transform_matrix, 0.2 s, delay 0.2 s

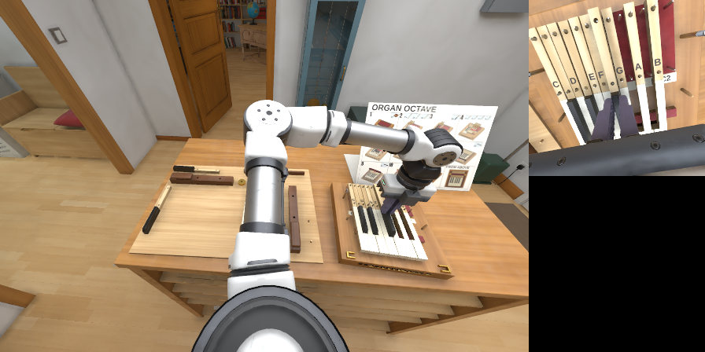R 602 -336 987, 0 0 -100, -8 -100 0, 9. Base. Camera 251 6 1459, 70 5 -71, 7 -100 0
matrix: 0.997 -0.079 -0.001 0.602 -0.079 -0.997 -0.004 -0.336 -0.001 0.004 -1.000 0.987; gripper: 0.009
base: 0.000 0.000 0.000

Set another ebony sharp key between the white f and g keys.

matrix: 0.997 -0.078 -0.001 0.601 -0.078 -0.997 -0.004 -0.336 0.000 0.004 -1.000 0.978; gripper: 0.000
